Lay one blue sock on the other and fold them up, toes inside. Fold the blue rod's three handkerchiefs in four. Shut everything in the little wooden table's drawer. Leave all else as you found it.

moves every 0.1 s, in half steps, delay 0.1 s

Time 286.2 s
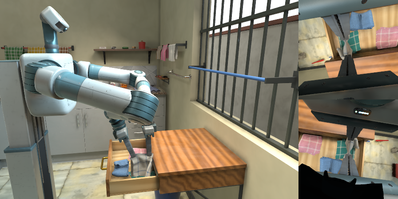C513 R480627475535593505515500401003e493539401 L500627478505600501485500599002e480534558

hold
hold
hold
hold
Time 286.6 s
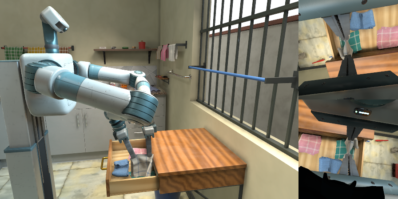C513 R480627475535593505515500401003e492539400 L500627478506600500485500599002e480535557

hold
hold
hold
hold
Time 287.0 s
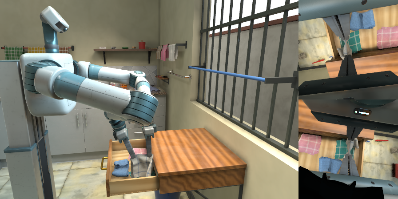C513 R480628475535593505515500401003e492539400 L500627478506600500485500599002e480535557

hold
hold
hold
hold
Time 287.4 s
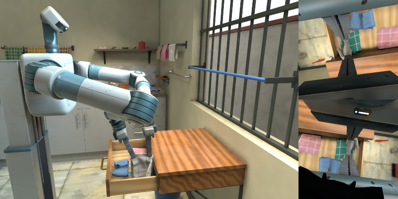C513 R480627475535593505515500401003e492539400 L500627478506600500485500599002e480535557

hold
hold
hold
hold
